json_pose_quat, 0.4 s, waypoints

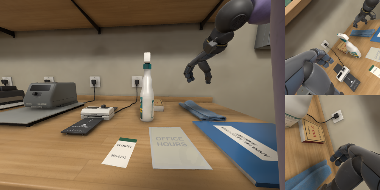R 393 -496 166, -2 -40 -92, 96 -27 9, 60, tips 17 3 106, 26 79 107, 7 79 107. L 499 -24 370, 0 0 -100, -49 87 0, 83, tips 17 11 104, 26 -92 107, 7 -92 107. Head -40 9. Camera 238 -61 163, 76 -64 -15, -64 -77 0
{"right": {"position": [0.393, -0.496, 0.166], "rotation": [0.156, 0.787, 0.582, -0.130], "gripper": 0.060, "thumb": [0.017, 0.003, 0.106], "index": [0.026, 0.079, 0.107], "middle": [0.007, 0.079, 0.107]}, "left": {"position": [0.499, -0.024, 0.370], "rotation": [0.001, 0.254, -0.967, 0.001], "gripper": 0.083, "thumb": [0.017, 0.011, 0.104], "index": [0.026, -0.092, 0.107], "middle": [0.007, -0.092, 0.107]}, "head": [-0.700, 0.150]}

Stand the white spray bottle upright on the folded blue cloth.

{"right": {"position": [0.406, -0.460, 0.205], "rotation": [0.204, 0.690, 0.683, -0.129], "gripper": 0.058, "thumb": [0.017, 0.004, 0.105], "index": [0.026, 0.077, 0.107], "middle": [0.007, 0.078, 0.106]}, "left": {"position": [0.498, -0.024, 0.370]}, "head": [-0.701, 0.150]}
